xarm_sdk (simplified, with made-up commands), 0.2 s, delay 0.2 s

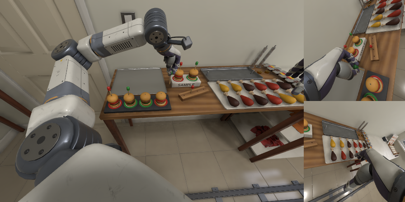R 613 -147 264, 0 0 -100, 100 0 0, 96, tips 15 -12 123, 21 106 124, 4 106 125, -13 107 122, -28 104 102. L 523 248 194, 1 0 -100, -100 6 -1, 8, tips 15 -35 124, 24 -58 125, 6 -59 125, -10 -43 57, -21 -41 52. Base. Head 38 47. Camera 113 49 467, 54 42 -73, 61 -79 0
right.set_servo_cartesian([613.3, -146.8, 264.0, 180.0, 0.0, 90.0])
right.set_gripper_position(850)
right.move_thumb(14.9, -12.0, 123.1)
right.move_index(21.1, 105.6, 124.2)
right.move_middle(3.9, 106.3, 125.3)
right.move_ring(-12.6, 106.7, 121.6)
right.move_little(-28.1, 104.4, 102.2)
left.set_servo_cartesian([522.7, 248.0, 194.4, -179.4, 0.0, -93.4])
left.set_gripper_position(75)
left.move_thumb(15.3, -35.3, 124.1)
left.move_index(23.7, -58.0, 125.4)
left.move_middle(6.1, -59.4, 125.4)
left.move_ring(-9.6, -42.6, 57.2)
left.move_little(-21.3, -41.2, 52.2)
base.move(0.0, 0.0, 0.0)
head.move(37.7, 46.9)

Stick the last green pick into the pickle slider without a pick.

right.set_servo_cartesian([613.2, -146.7, 263.9, 180.0, 0.0, 90.0])
left.set_servo_cartesian([445.2, 303.3, 182.5, -179.9, 0.0, -93.4])
left.set_gripper_position(0)
left.move_thumb(16.1, -42.1, 122.0)
left.move_index(22.9, -54.3, 124.2)
left.move_middle(5.9, -56.2, 124.0)
left.move_ring(-9.7, -42.8, 57.1)
left.move_little(-20.9, -40.6, 52.8)
